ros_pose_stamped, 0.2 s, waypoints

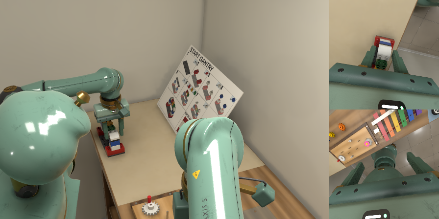R 403 -83 319, 0 0 -100, 0 -100 0, 110. L 235 554 89, 0 0 -100, -96 -29 0, 42. Base. Camera 304 -441 821, 9 84 -54, 99 -10 1
right_pose: {position: {x: 0.4032, y: -0.0832, z: 0.3189}, orientation: {x: 1.000, y: 0.000, z: -0.001, w: 0.000}}
right_gripper: {position: 0.1100}
left_pose: {position: {x: 0.2355, y: 0.5538, z: 0.0885}, orientation: {x: -0.802, y: 0.597, z: -0.001, w: 0.001}}
left_gripper: {position: 0.0423}
base: {forward: 0.0000, left: 0.0000, turn_left: 0.000}

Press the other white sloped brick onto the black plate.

right_pose: {position: {x: 0.4030, y: -0.0835, z: 0.3189}, orientation: {x: 1.000, y: 0.000, z: -0.001, w: 0.000}}
left_pose: {position: {x: 0.2357, y: 0.5542, z: 0.0891}, orientation: {x: -0.803, y: 0.597, z: 0.000, w: 0.001}}
